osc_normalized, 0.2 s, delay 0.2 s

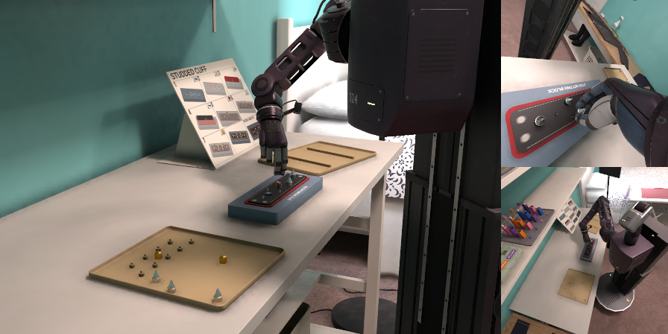R 111 -407 71, 0 -1 -100, 18 98 0, 7, tips 12 30 104, 21 49 106, 5 50 104, -8 35 49, -18 35 44. Base. Camera 625 892 475, -31 -91 -27, -95 32 0

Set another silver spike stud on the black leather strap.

[0.003, -0.005, -0.043, 0.000, 0.000, 0.000, 1.00, 0.000, 0.000, 0.000, 0.000, 0.000, 0.000, 0.000, 0.000, 0.000, 0.000, 0.000, 0.000, 0.000, 0.000, 0.000, 0.000, 0.000, 0.000]
